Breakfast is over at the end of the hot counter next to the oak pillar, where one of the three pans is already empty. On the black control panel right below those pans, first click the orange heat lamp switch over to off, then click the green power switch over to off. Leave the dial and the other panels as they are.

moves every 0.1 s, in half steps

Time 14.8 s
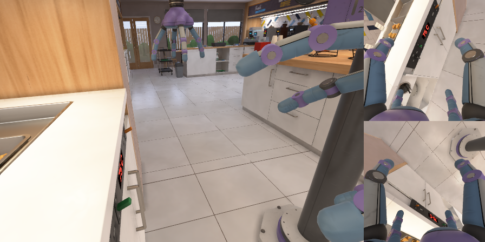C524 R493516460500600500524500403196t500390679i609500679m500609679r391500679 L533530296427563527532496595195t500610679i610500679m500390679r390500679

hold
hold
R499504497497498501500
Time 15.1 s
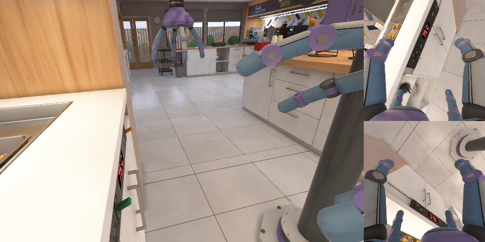C524 R493516460500600500524500403196t500390679i609500679m500609679r391500679 L533530296427563527532496595195t500610679i610500679m500390679r390500679

R499512493496496500500
R497520487493492501500
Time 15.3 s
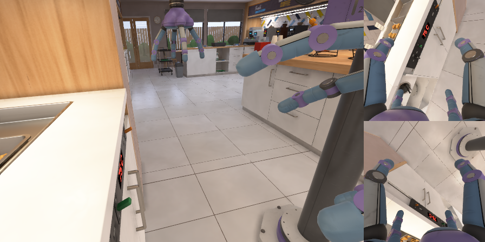C524 R493518459500600498525498403196t500390679i609500679m500609679r391500679 L533529296427563527532496595195t500610679i610500679m500390679r390500679

R498528481490488502500
R498534477486486502500
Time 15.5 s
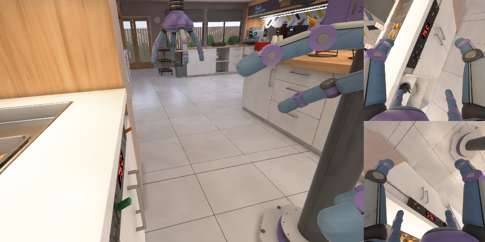C524 R492520457500600495530495405196t500390679i609500679m500609679r391500679 L533530296427563527532496595195t500610679i610500679m500390679r390500679

R496538471483486503500
R497544465481484506500
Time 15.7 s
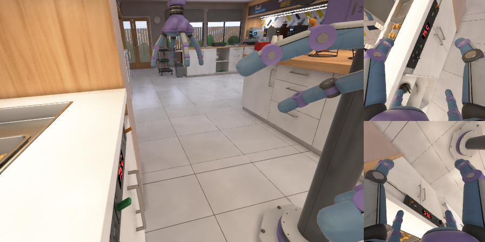C524 R492524454499599489535490407196t500390679i609500679m500609679r391500679 L533530296427563527532496595195t500610679i610500679m500390679r390500679

R497548461479482507500
R498550459476480508500
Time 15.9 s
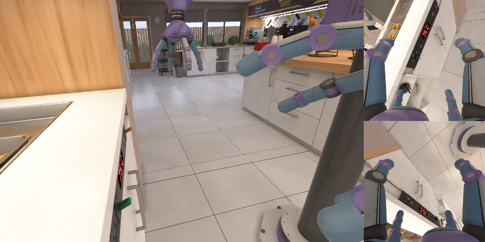C524 R492528450498599484540486409196t500390679i609500679m500609679r391500679 L533530296427563527532496595195t500610679i610500679m500390679r390500679

R498552454472480511500
R499552453471482513500
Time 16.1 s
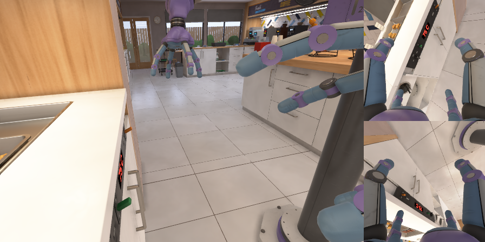C524 R491535444496596472549477416196t500390679i609500679m500609679r391500679 L533530296427563527532496595195t500610679i610500679m500390679r390500679

R497552452471484514500
R497548452469486518500
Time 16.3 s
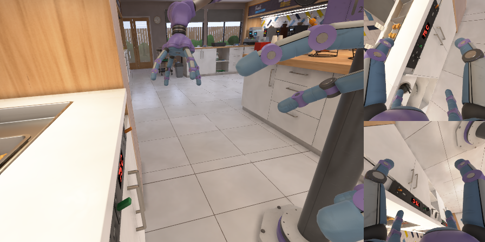C524 R491540439494592462555471421196t500390679i609500679m500609679r391500679 L533530296427563527532496595195t500610679i610500679m500390679r390500679

R496546454468488520500
R494544457469490523500
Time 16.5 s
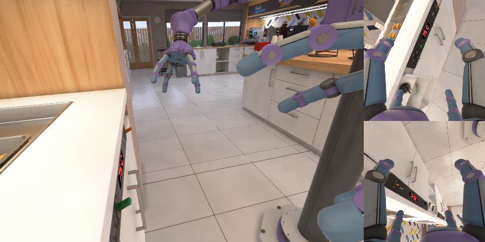C524 R491545434490587451561467428196t500390679i609500679m500609679r391500679 L533529296427563527532496595195t500610679i610500679m500390679r390500679

R493540461471494523500
R494536468472498524500
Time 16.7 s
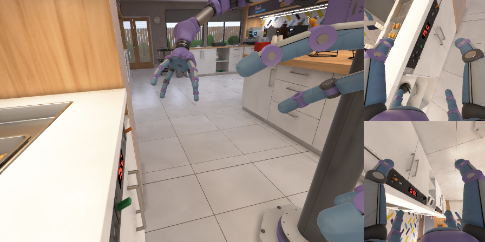C524 R490549429484580442566465433196t500390679i609500679m500609679r391500679 L533530296427563527532496595195t500610679i610500679m500390679r390500679

R490534475474502525500
R489532481476504526500
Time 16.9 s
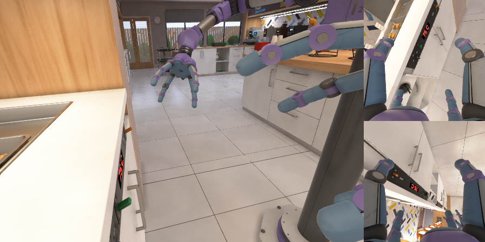C524 R489552426477572435569465436196t500390679i609500679m500609679r391500679 L533530296427563527532496595195t500610679i610500679m500390679r390500679

R488528492480506528500
R489526499482510527500
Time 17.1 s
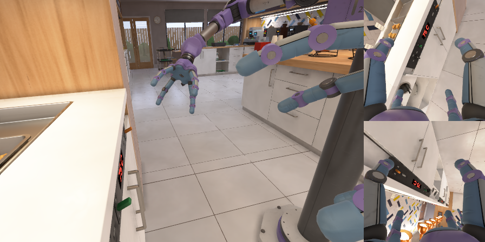C524 R487555425469564430571467438196t500390679i609500679m500609679r391500679 L533529296427563527532496595195t500610679i610500679m500390679r390500679

R488526505486514524500
R488524514489514523500
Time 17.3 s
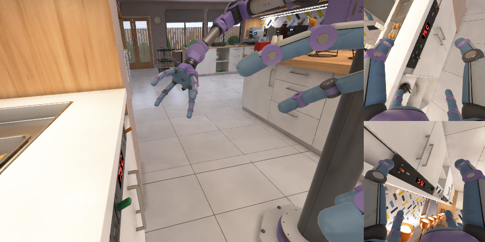C524 R486557425462559429571469437196t500390679i609500679m500609679r391500679 L533530296427563527532496595195t500610679i610500679m500390679r390500679

R490522520493514523500
R491520522497516521500
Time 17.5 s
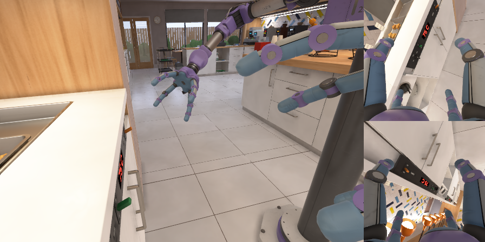C524 R485559427454553429570473434196t500390679i609500679m500609679r391500679 L533529296427563527532496595195t500610679i610500679m500390679r390500679

R494520526497516519500
R494518526498514517500
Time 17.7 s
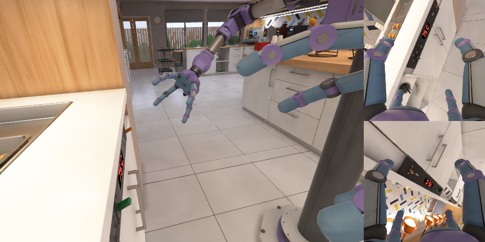C524 R484561430446548431569477431196t500390679i609500679m500609679r391500679 L533530296427563527532496595195t500610679i610500679m500390679r390500679

R497516525500514513500
R497514523501512512500
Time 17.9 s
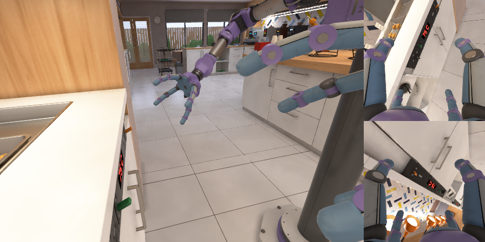C524 R483563433439544434566482427196t500390679i609500679m500609679r391500679 L533529296427563527532496595195t500610679i610500679m500390679r390500679

R498512521500510509500
R500510518502508505500
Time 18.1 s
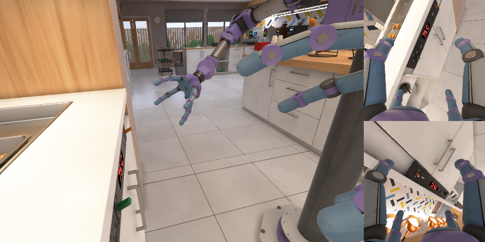C524 R482564436435542437563484424196t500390679i609500679m500609679r391500679 L533529296427563527532496595195t500610679i610500679m500390679r390500679

R501506512503506504500
hold
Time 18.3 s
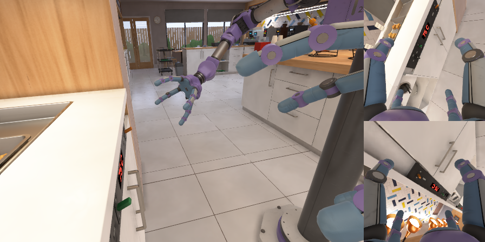C524 R482565437433541439562486423196t500390679i609500679m500609679r391500679 L533530296427563527532496595195t500610679i610500679m500390679r390500679

R499500502
hold
hold
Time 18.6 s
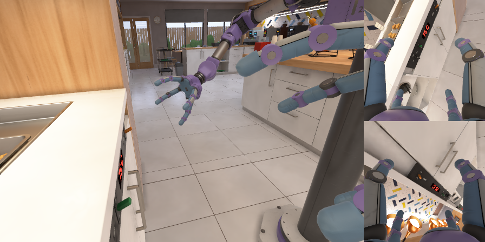C524 R482565437432541439562486422196t500390679i609500679m500609679r391500679 L533530296427563527532496595195t500610679i610500679m500390679r390500679

R502502501496506503500
R503506499496512503500
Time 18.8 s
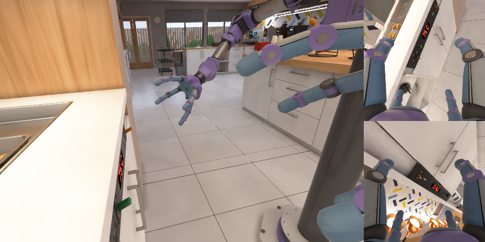C524 R482565437431540440561486422196t500390679i609500679m500609679r391500679 L533530296427563527532496595195t500610679i610500679m500390679r390500679

R506508496498514504500
R505510494499514502500
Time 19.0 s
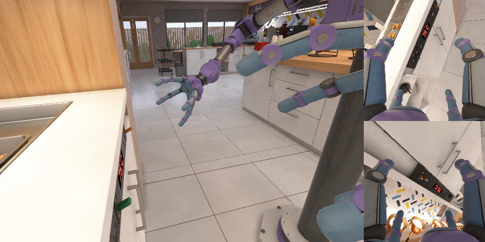C524 R483566437428539443557486419196t500390679i609500679m500609679r391500679 L533530296427563527532496595195t500610679i610500679m500390679r390500679

R506512492499516502500
R504514491502516501500
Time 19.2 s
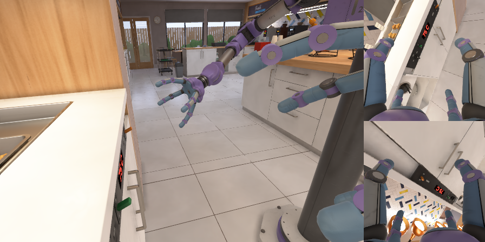C524 R483567436424538447552486416196t500390679i609500679m500609679r391500679 L533530296427563527532496595195t500610679i610500679m500390679r390500679

R501516489503516499500
R499520484504516495500
